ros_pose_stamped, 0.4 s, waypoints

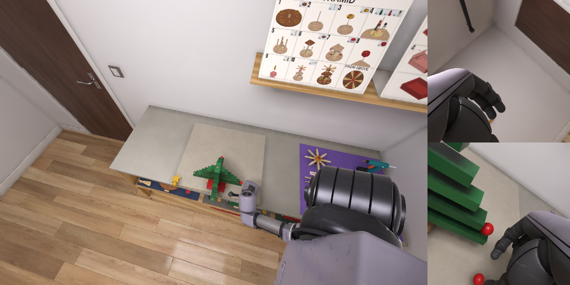R 178 -396 77, 0 -1 -100, 7 -100 1, 16, tips 15 25 125, 22 68 126, 5 44 74, -11 40 66, -27 37 59. L 478 295 495, 69 8 -72, -73 12 -67, 42, tips 15 -18 124, 23 -76 125, 5 -75 125, -13 -76 122, -34 -76 109. Base. Head -60 58. Camera 194 -60 1045, 27 -46 -84, -87 -50 0
right_pose: {position: {x: 0.1779, y: -0.3959, z: 0.0768}, orientation: {x: 0.999, y: 0.033, z: -0.001, w: 0.003}}
right_gripper: {position: 0.0158}
right_thumb: {thumb_x: 0.0149, thumb_y: 0.0251, thumb_z: 0.1249}
right_index: {index_x: 0.0223, index_y: 0.0681, index_z: 0.1259}
right_middle: {middle_x: 0.0050, middle_y: 0.0437, middle_z: 0.0743}
right_ring: {ring_x: -0.0113, ring_y: 0.0402, ring_z: 0.0658}
right_little: {little_x: -0.0270, little_y: 0.0374, little_z: 0.0595}
left_pose: {position: {x: 0.4779, y: 0.2950, z: 0.4951}, orientation: {x: -0.626, y: 0.686, z: -0.216, w: 0.302}}
left_gripper: {position: 0.0423}
left_thumb: {thumb_x: 0.0152, thumb_y: -0.0181, thumb_z: 0.1242}
left_index: {index_x: 0.0231, index_y: -0.0756, index_z: 0.1252}
left_middle: {middle_x: 0.0050, middle_y: -0.0753, middle_z: 0.1251}
left_ring: {ring_x: -0.0134, ring_y: -0.0763, ring_z: 0.1218}
left_little: {little_x: -0.0342, little_y: -0.0765, little_z: 0.1094}
base: {forward: 0.0000, left: 0.0000, turn_left: 0.000}
head: {pan: -1.051, tilt: 1.006}

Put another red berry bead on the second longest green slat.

right_pose: {position: {x: 0.1774, y: -0.3959, z: 0.0327}, orientation: {x: 0.999, y: 0.033, z: 0.002, w: 0.000}}
right_gripper: {position: 0.0153}
right_thumb: {thumb_x: 0.0150, thumb_y: 0.0246, thumb_z: 0.1249}
right_index: {index_x: 0.0217, index_y: 0.0673, index_z: 0.1259}
right_middle: {middle_x: 0.0050, middle_y: 0.0437, middle_z: 0.0738}
right_ring: {ring_x: -0.0114, ring_y: 0.0402, ring_z: 0.0659}
right_little: {little_x: -0.0272, little_y: 0.0373, little_z: 0.0595}
left_pose: {position: {x: 0.4779, y: 0.2951, z: 0.4953}, orientation: {x: -0.625, y: 0.686, z: -0.216, w: 0.302}}
left_thumb: {thumb_x: 0.0153, thumb_y: -0.0180, thumb_z: 0.1242}
left_index: {index_x: 0.0229, index_y: -0.0752, index_z: 0.1252}
left_middle: {middle_x: 0.0050, middle_y: -0.0748, middle_z: 0.1253}
left_ring: {ring_x: -0.0137, ring_y: -0.0760, ring_z: 0.1217}
left_little: {little_x: -0.0344, little_y: -0.0763, little_z: 0.1095}
base: {forward: 0.0000, left: 0.0001, turn_left: 0.000}
